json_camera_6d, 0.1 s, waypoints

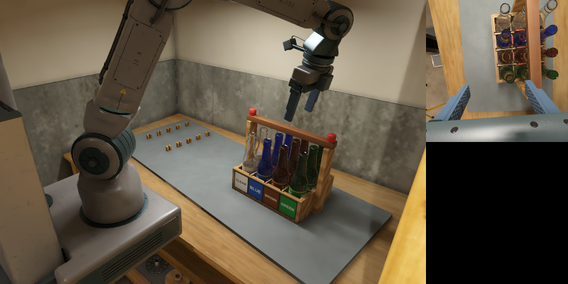R 221 -79 785, -14 81 57, 72 -31 63, 85. Base. Camera 1477, 0 -90 -44
{"arm": {"position": [0.221, -0.079, 0.785], "rotation": [-0.684, -0.494, 0.537, 0.715, -0.311, 0.626], "gripper": 0.085}, "base": [0.000, 0.000, 0.000]}

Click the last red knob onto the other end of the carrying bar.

{"arm": {"position": [0.220, -0.079, 0.785], "rotation": [-0.680, -0.497, 0.539, 0.718, -0.301, 0.627], "gripper": 0.085}, "base": [0.000, 0.000, 0.001]}
